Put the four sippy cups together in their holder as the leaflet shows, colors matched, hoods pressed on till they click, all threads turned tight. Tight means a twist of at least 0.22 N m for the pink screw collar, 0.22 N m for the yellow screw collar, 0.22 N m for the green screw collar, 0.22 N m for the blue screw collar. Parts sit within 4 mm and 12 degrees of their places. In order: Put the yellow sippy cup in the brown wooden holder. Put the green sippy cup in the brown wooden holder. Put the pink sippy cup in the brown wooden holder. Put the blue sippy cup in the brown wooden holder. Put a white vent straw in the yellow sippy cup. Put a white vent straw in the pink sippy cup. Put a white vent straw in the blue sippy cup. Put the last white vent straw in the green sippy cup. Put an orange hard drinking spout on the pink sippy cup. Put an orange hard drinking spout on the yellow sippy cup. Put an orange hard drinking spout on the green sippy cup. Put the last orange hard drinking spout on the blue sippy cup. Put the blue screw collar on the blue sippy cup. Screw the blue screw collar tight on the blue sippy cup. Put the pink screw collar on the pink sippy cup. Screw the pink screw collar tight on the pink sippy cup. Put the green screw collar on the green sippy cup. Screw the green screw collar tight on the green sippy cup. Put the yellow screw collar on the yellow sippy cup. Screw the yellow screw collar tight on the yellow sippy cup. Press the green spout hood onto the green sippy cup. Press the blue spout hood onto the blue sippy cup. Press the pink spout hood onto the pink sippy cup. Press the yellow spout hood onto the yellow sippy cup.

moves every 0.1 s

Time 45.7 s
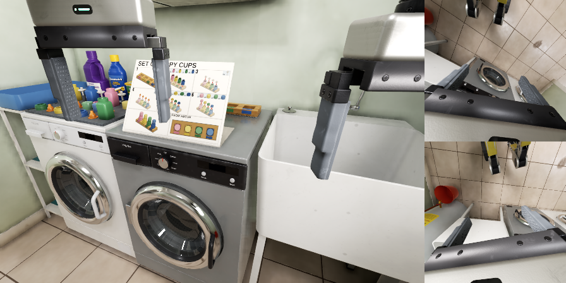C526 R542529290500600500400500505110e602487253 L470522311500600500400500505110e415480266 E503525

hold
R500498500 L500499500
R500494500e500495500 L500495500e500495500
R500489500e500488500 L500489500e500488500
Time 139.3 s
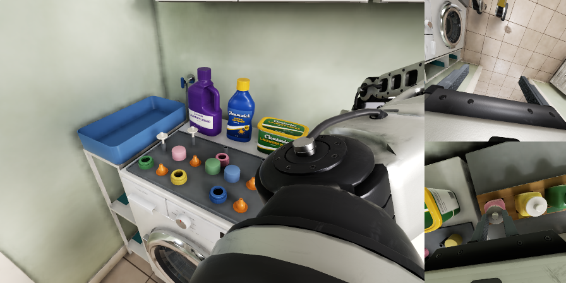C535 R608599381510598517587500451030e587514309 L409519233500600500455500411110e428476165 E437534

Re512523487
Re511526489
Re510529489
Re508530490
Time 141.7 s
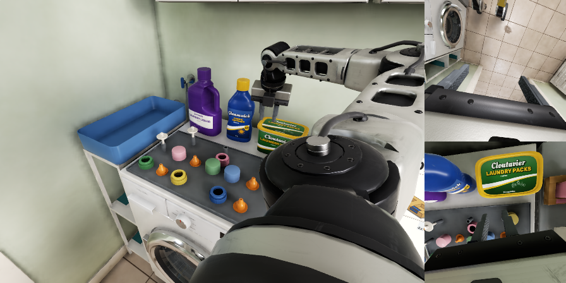C535 R547583403510597524593500462030e577525328 L409519233500600500455500411110e428476164 E437534

R450498518502497500500
R450498518502497500500
R450499518502497499500
R450501518502497499500
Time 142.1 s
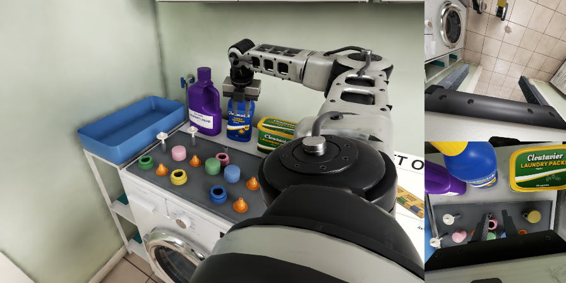C535 R523582412510596527594500467030e564530339 L409519233500600500455500411110e429476164 E437534

R450503518502497499500
R451505518502497500500
R451508518502497500500
R452513518502497500500
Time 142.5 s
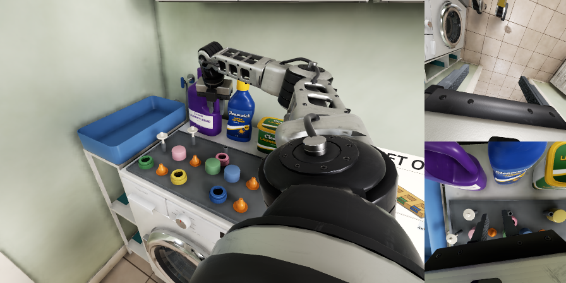C535 R502585420509595529596500471030e546537348 L409519233500600500455500411110e429476164 E437534

R453518517502497499500
R456523516502497499500e451509507
R461525515502498500500e453508503
R472519512502498500500
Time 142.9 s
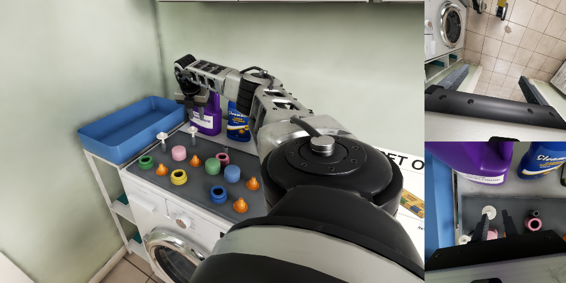C535 R484595426509595531597500474030e524541351 L409519233500600500455500411110e429476164 E437534

R482513507
R491506504
R496503502
R499501501501500500500
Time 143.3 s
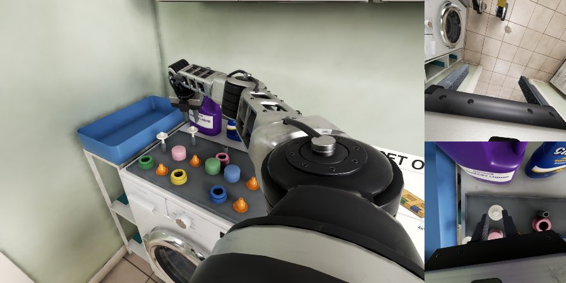C535 R480597428509594532597500475030e516543351 L409519233500600500455500411110e429476165 E437534

hold
hold
hold
hold
R500510501
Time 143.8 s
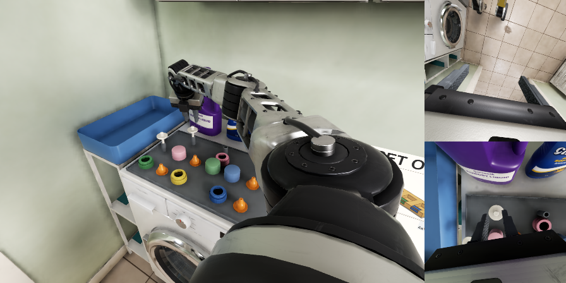C535 R480598428509594533597500475030e517543351 L409519233500600500455500411110e429476165 E437534

R501519501
R500522501
R501519501
R501511500
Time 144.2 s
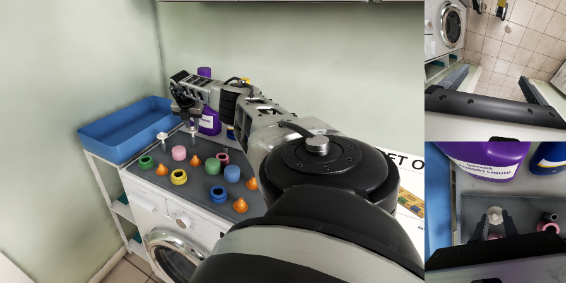C535 R481606428509594533597500475030e515546350 L409519233500600500455500411110e429476165 E437534

hold
hold
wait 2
R500500500500500501479
hold
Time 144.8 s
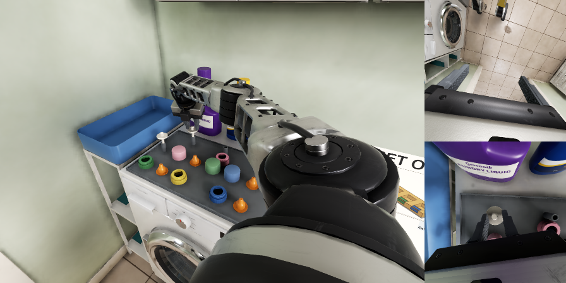C535 R481607428509594533597500475030e515546350 L409519233500600500455500411110e429476164 E437534

R500500500500500500500
hold
hold
hold
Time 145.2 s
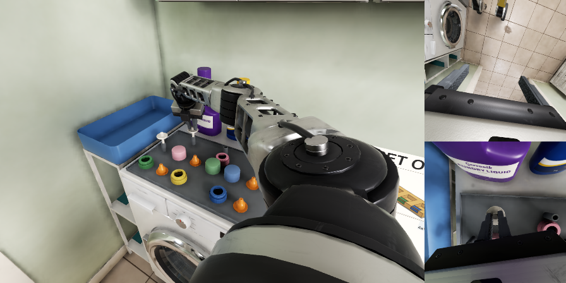C535 R481607428508594533597500475013e515546350 L409519233500600500455500411110e429476165 E437534

R500488500
R500476500
R502467500
R507466498500501500500
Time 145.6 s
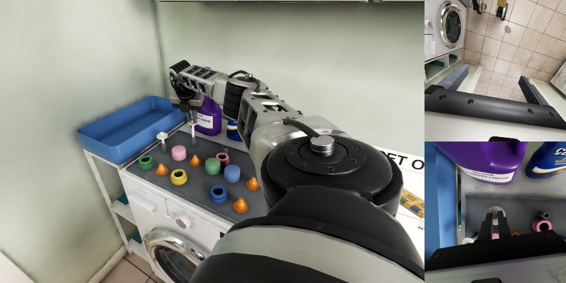C535 R481596428508594533597500475013e517543351 L409519233500600500455500411110e429476165 E437534

R522471491500504499500
R537478484500506499500
R547485480500507500500
R551489479500508501500
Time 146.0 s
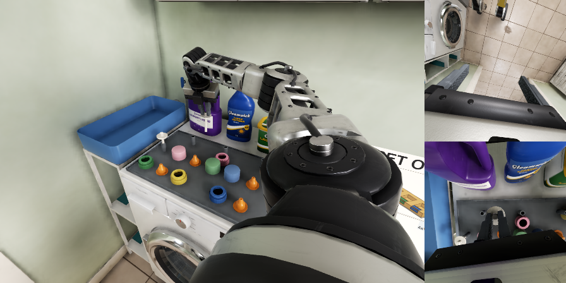C535 R494588422511594533595500468013e536539350 L409519233500600500455500411110e428476165 E437534

R551491478499509500500
R551492478499509500500
R552493478499509500500
R553493477499509500500
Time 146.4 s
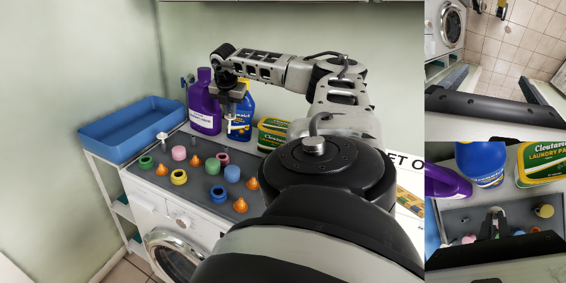C535 R519583412516594531589500454013e557532343 L409519233500600500455500411110e429476165 E437534

R552494477499509500500
R551494478499509500500
R552495478499508500500e533489472
R552495478500508500500
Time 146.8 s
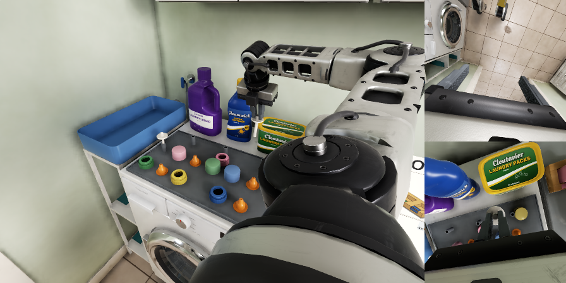C535 R542581402519594528583500444013e573526331 L409519233500600500455500411110e429477165 E437534

R551496478500509500500
R551496478499509500500
R551496478499509500500
R552496478500509500500e520494467
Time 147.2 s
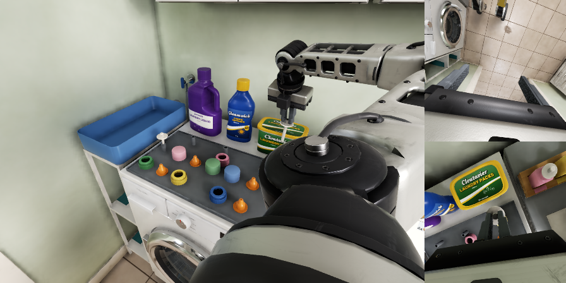C535 R564580393523594525574500433013e584521318 L409519233500600500455500411110e428476164 E437534

R552496478500508500500e518497467
R551495478500508500500e516498467
R551495478500509499500e513497470
R551496478500509500500e511499471
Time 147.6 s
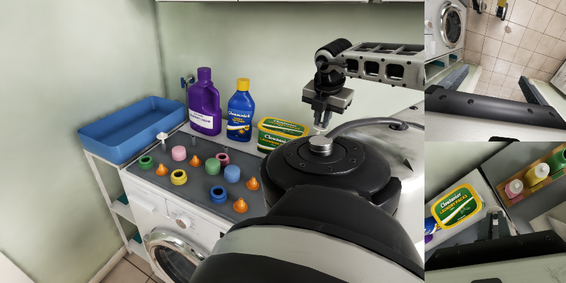C535 R586578383526594523565500424013e591520304 L409519233500600500455500411110e429476164 E437534

R552496478500509500500e509499473
R550496479500508500500e507500476
R540497483499506499500e504499484
R529497487500505499500e503501488
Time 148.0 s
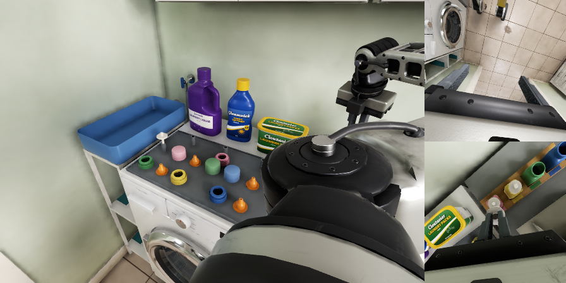C535 R603576376528594520557500418013e594520294 L409519233500600500455500411110e428476165 E437534

R524497490500504499500e504512491
R524497491500504500500e507543492
R531497488500505500500e505566497 Le499498499
R540499483500507500500e499563501
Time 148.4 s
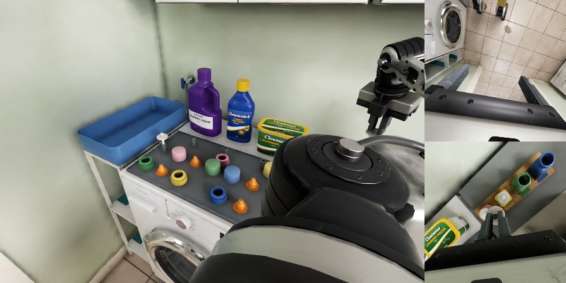C535 R615575371529594518552500415013e597536290 L409519233500600500455500411110e428477164 E437534

R547500479500509499500e495547502
R550500477499509499500e495528502
R551502477499509499500e498510501
R552504478500509499500e500500499
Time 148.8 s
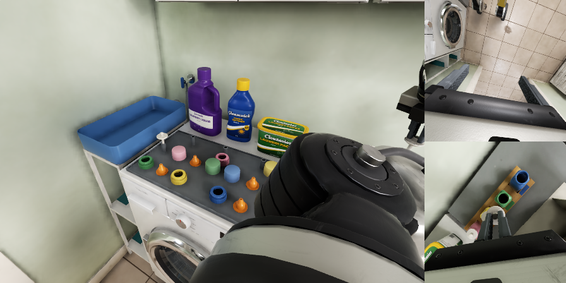C535 R638576361531594513539500408013e595549291 L409519233500600500455500411110e428476164 E437534

R552503478500508499500
R550504479500508499500
R542503483500507499500
R530502489501505499500
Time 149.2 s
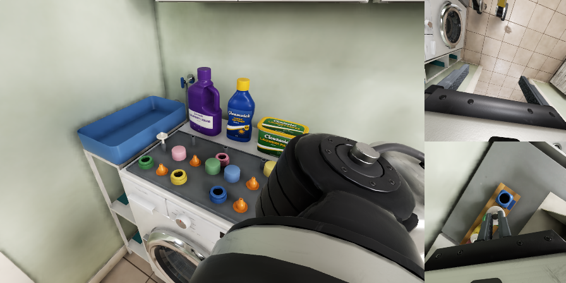C535 R657578352532594509529500404013e595545292 L409519233500600500455500411110e428476164 E437534

R518500494501503498500
R509499497
R504499499
hold
